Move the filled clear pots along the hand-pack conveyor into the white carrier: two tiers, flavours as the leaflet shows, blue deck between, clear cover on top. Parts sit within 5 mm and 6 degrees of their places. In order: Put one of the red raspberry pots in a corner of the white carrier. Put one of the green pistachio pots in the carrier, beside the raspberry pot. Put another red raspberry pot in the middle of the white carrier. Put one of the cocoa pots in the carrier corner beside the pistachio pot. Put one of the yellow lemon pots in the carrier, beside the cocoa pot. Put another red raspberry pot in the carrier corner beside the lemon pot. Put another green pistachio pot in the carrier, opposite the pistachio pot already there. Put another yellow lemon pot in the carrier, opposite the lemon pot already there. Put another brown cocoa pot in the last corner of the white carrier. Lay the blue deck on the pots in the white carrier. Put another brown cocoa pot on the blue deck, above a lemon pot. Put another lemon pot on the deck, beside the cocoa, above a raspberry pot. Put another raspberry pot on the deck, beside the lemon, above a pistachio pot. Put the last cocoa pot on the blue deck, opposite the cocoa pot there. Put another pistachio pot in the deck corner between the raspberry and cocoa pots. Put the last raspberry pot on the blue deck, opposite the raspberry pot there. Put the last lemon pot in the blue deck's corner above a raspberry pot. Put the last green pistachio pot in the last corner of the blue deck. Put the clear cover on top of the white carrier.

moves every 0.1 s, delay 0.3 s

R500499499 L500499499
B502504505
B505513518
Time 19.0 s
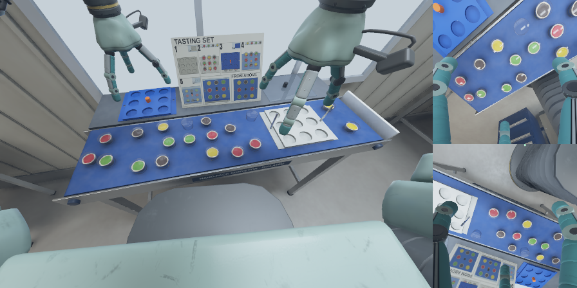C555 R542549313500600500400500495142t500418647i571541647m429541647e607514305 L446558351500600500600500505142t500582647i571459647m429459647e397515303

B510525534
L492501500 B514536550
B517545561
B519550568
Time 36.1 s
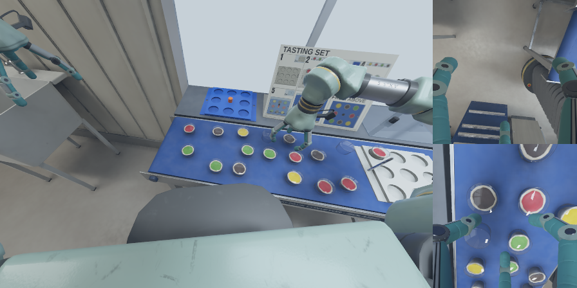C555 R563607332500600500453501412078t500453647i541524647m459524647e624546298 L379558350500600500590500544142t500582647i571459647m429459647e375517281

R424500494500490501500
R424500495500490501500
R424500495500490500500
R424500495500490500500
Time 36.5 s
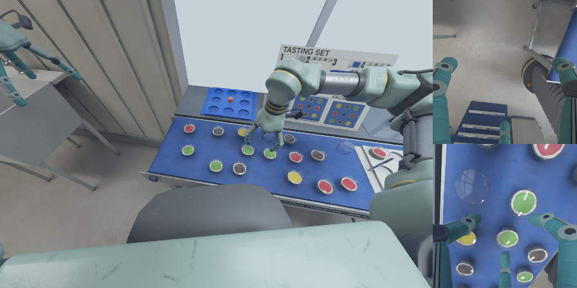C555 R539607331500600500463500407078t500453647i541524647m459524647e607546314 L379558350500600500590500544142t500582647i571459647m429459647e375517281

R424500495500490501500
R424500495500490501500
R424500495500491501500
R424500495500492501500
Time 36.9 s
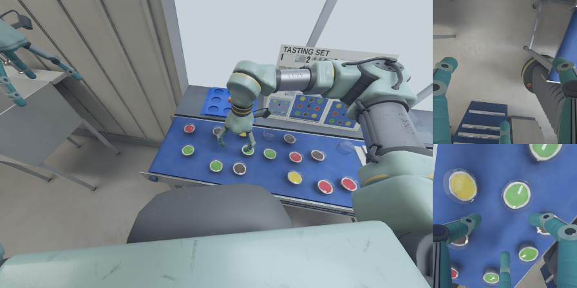C555 R512607331501600500475500403078t500453647i541524647m459524647e584546326 L379558350500600500590500544142t500582647i571459647m429459647e375517281

R426500495500494501500
R433502495501496501500
R444505495
R461509496
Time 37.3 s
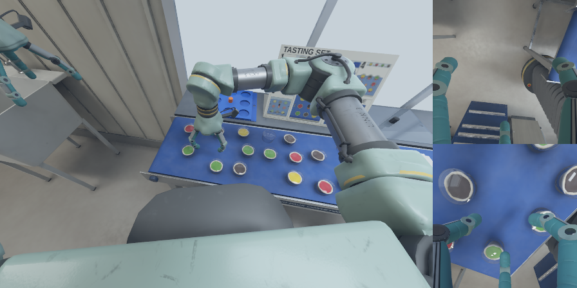C555 R491608331500600499482499402078t500453647i541524647m459524647e561547331 L379558350500600500590500544142t500582647i571459647m429459647e375517281

R477510497
R490508499
hold
R500501499500500500500
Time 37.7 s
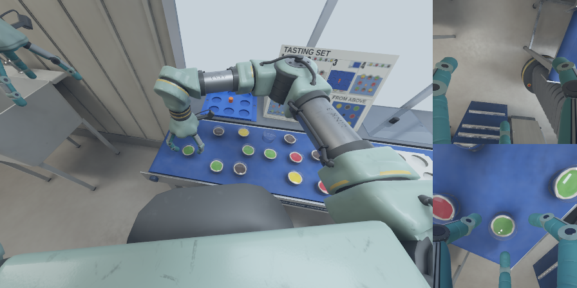C555 R476610330500600500484500401078t500453647i541524647m459524647e546548331 L379558350500600500590500544142t500582647i571459647m429459647e376517281

hold
hold
hold
hold
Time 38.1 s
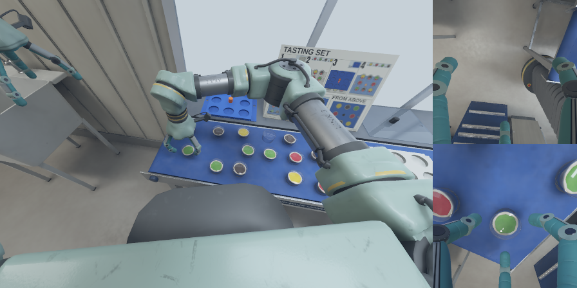C555 R474612330500600500484500401078t500453647i541524647m459524647e545549330 L379558350500600500590500544142t500582647i571459647m429459647e375517281

hold
R503499499
hold
R503499499
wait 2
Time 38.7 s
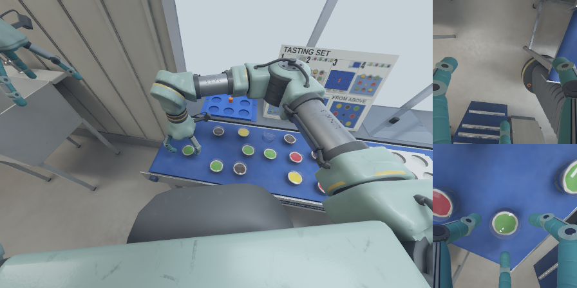C555 R475612330500600500484500401078t500453647i541524647m459524647e545549330 L379558350500600500590500544142t500582647i571459647m429459647e375517281

hold
R502506499t500508500i494496500m507496500
R502512499t500512500i490494500m510494500
R502516498t500512500i490494500m511494500
R501515499t500501500i498499500m502499500
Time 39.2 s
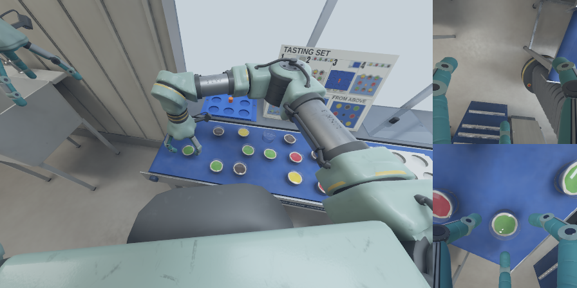C555 R475612330500600500484500401078t500453647i541524647m459524647e545549330 L379558350500600500590500544142t500582647i571459647m429459647e375517281

R501510499t500508498i490494497m510494497
Rt500518494i479488492m521488491
Rt500527490i469482485m531482484
Rt500525490i471483485m529483485
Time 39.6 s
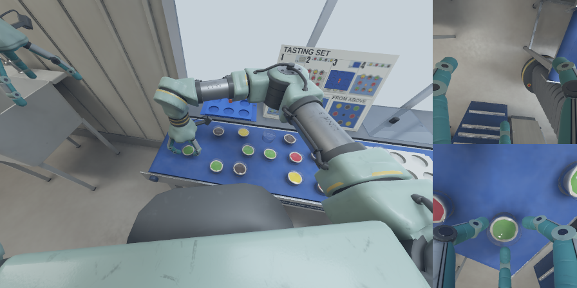C555 R475617330500600500484500401058t500464647i532519647m468519647e545553330 L379558350500600500590500544142t500582647i571459647m429459647e375517281

Rt500522492i474485488m526485488
Rt500519493i477486490m523486490
R501494499t500518494i479487491m521487491
R502488498t500517494i480488492m520488492
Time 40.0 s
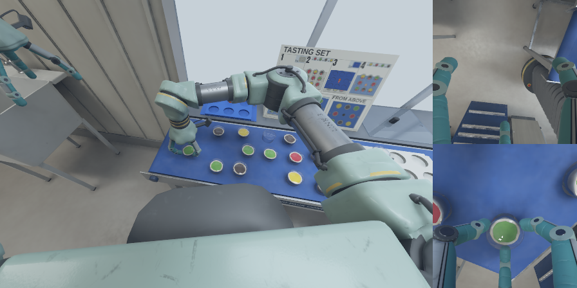C555 R475618330500600500484500401047t500468646i528516645m473516645e545553330 L379558350500600500590500544142t500582647i571459647m429459647e375517281

R508478497t500516495i481488493m519489493
R516470496t500515495i482489493m518489493
R533468492500499500500
R549470488500498500500t500514495i483490493m517490493
R563477485500497500500i484490494m516490494
